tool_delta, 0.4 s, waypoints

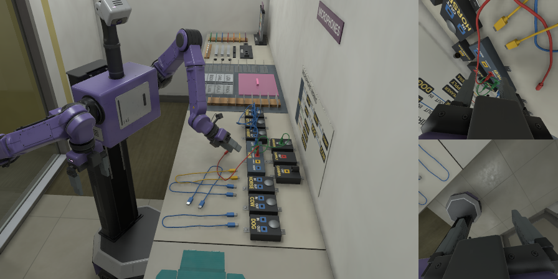R -360 661 793, 0 100 0, -53 0 -85, 94. L 110 836 1224, 73 68 4, -52 51 68, 50. Base. Camera 951, 0 54 84, 100 0 0

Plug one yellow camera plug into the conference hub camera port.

R500500500 L527503503501494571500 B500500500
